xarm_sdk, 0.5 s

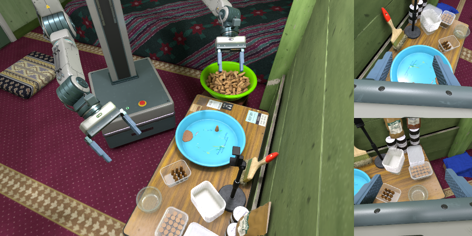R 735 -102 361, 69 41 -60, 51 -86 1, 110. L 550 366 359, 74 -30 -60, -37 -93 1, 70. Camera 1168 -71 927, -62 20 -76, 36 93 -5
right.set_servo_cartesian([734.5, -102.2, 361.2, 179.3, -53.2, 31.3])
right.set_gripper_position(850)
left.set_servo_cartesian([549.7, 365.8, 359.3, 179.1, -53.2, -20.9])
left.set_gripper_position(541)

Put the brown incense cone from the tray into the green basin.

right.set_servo_cartesian([744.8, -100.1, 364.5, 180.1, -50.0, 27.4])
left.set_servo_cartesian([535.4, 342.3, 352.0, 180.0, -42.0, -20.2])
left.set_gripper_position(444)
